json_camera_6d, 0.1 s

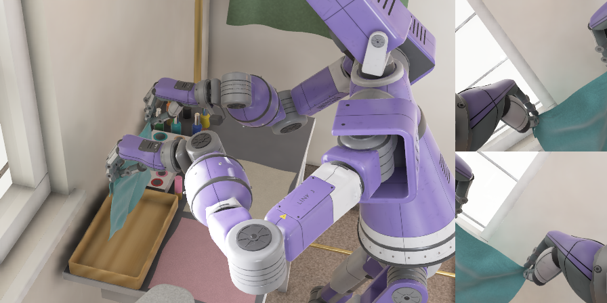R -178 -81 1624, -57 54 62, -78 -59 -21, 0, tips 16 34 124, 21 49 125, 4 47 125, -13 47 121. L -228 39 1472, -57 54 62, 78 59 21, 0, tips 18 -37 124, 22 -50 126, 4 -45 124, -13 -47 122. Base. Camera 1281, 4 -78 -63
{"right": {"position": [-0.178, -0.081, 1.624], "rotation": [-0.254, 0.599, -0.759, -0.780, -0.591, -0.205], "gripper": 0.000, "thumb": [0.016, 0.034, 0.124], "index": [0.021, 0.049, 0.125], "middle": [0.004, 0.047, 0.125], "ring": [-0.013, 0.047, 0.121]}, "left": {"position": [-0.228, 0.039, 1.472], "rotation": [0.253, -0.598, 0.760, 0.780, 0.591, 0.205], "gripper": 0.000, "thumb": [0.018, -0.037, 0.124], "index": [0.022, -0.050, 0.126], "middle": [0.004, -0.045, 0.124], "ring": [-0.013, -0.047, 0.122]}, "base": [0.000, 0.000, 0.000]}

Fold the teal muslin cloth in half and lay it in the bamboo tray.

{"right": {"position": [-0.195, -0.081, 1.630], "rotation": [-0.254, 0.599, -0.759, -0.788, -0.584, -0.197], "gripper": 0.000, "thumb": [0.017, 0.047, 0.120], "index": [0.020, 0.040, 0.121], "middle": [0.004, 0.042, 0.123], "ring": [-0.013, 0.047, 0.121]}, "left": {"position": [-0.246, 0.039, 1.479], "rotation": [0.254, -0.602, 0.757, 0.790, 0.580, 0.196], "gripper": 0.000, "thumb": [0.017, -0.049, 0.119], "index": [0.020, -0.041, 0.122], "middle": [0.005, -0.042, 0.123], "ring": [-0.013, -0.047, 0.122]}, "base": [0.000, 0.000, 0.000]}
